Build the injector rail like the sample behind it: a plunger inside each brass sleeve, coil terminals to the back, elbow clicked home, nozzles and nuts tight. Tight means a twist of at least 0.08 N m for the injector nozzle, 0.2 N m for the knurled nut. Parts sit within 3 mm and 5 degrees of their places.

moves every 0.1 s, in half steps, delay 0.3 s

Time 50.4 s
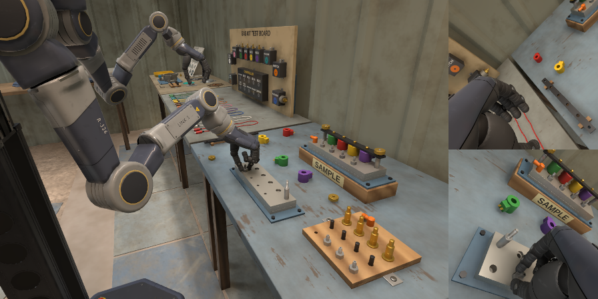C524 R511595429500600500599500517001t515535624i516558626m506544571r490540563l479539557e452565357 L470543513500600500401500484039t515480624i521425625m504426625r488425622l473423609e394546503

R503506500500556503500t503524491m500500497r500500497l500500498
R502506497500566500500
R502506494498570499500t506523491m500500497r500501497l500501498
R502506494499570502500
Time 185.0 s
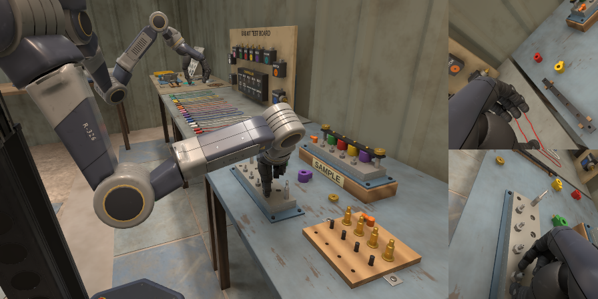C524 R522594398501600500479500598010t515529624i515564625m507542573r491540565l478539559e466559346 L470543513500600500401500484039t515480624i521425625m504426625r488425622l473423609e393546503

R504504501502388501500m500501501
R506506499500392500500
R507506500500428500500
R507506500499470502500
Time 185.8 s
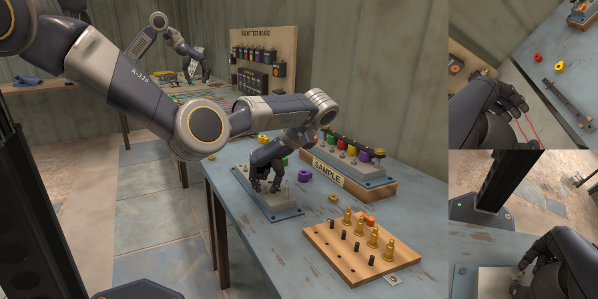C524 R522594398500600500402500518010t515529624i515564625m506543574r491540565l478539559e490540357 L470543514500600500401500484039t515480624i521425625m504426625r488425622l473423609e393546503

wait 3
R507506500t500505500i500496500
hold
hold
Rt500504500i500496500
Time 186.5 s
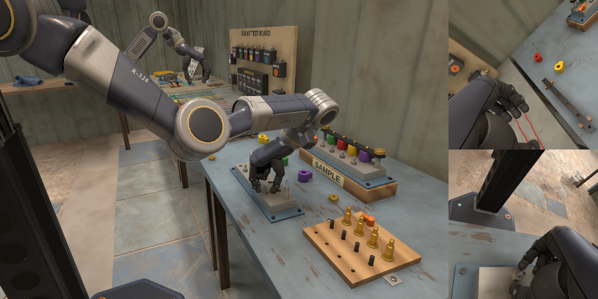C524 R522594398500600500402500518010t515529624i515564625m506543574r491540565l478539559e490540357 L470543514500600500401500484039t515480624i521425625m504426625r488425622l473423609e393546503

Rt500504500i500496500
Rt500501500i500499500
Rt501506498i501494498m500500499
Rt502512496i502488496m500500497r500500497l501500497
R507506500502518501500t502515494i503485494
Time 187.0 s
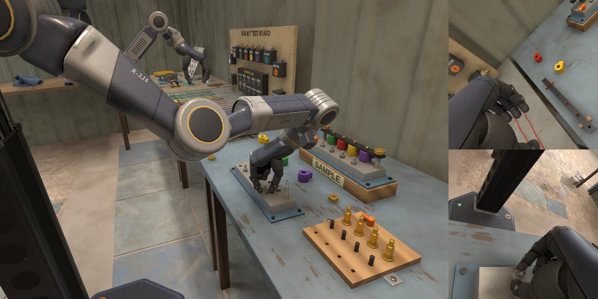C524 R522594398500600500402500518003t515534625i515561626m506544574r491540565l478539559e490540357 L470543514500600500401500484039t515480624i521425625m504426625r488425622l473423609e393546503

R506506502502560501500m500500497
R504506501500596500500t501515495i502485495m500500497r499500497l501500498
R506504499500608500500m500500497l500500498
R506504499500610500500t502516495m500500497r500500497l500500498
R506504502500612500500m500500497r500501497l500500498
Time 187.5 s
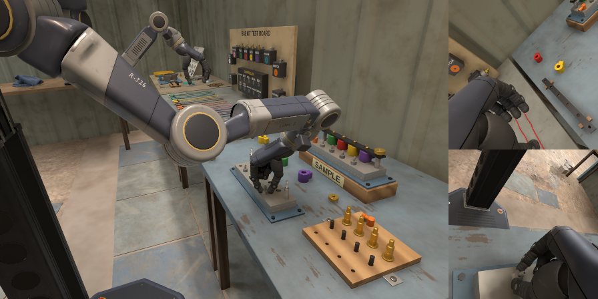C524 R522595398500600500411500546001t515535624i517559625m506544571r491540563l479539556e484547351 L470543514500600500401500484039t515480624i521425625m504426625r488425622l473423609e393546503

R506504502500612500500
R506504502500612500500m500500497r500501498l500501498
R506504502500610500500
R504504501500610500500m500500497r500501498
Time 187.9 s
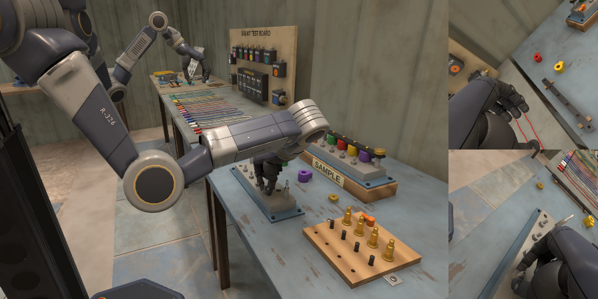C524 R522595398500600500475500597001t515535624i516559625m506544567r490540559l479539554e464560347 L470543513500600500401500484039t515480624i521425625m504426625r488425622l473423609e393546503

R504504501500608500500
R506504502500602500500m500501498l500501499
R506504502500598500500r499501499
R506504502500594500500
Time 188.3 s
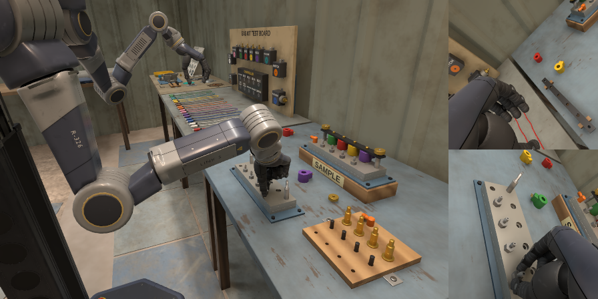C524 R522595397500600500555500583002t515535624i516558625m506544564r490541557l478540552e443566349 L470543513500600500401500484039t515480624i521425625m504426625r488425622l473423609e394546503

R506506502500592500500
R506506502500596500500
R506506502499600502500
R506506502499602502500e563490519
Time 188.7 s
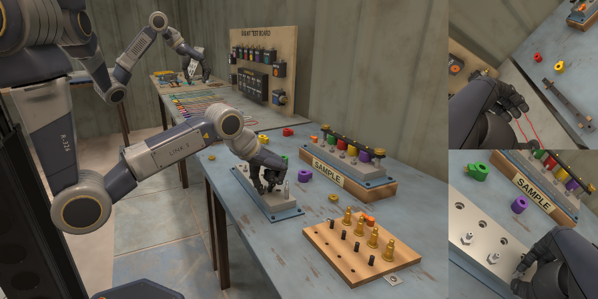C524 R522595397499600501597500525002t515534624i516558625m506545563r490542556l478541551e438567350 L470543513500600500401500484039t515480624i521425625m504426625r488425622l473423609e394546503

R506506502499606502500
R507506500497610500500
R506506499498612503500
R504504501498592503500
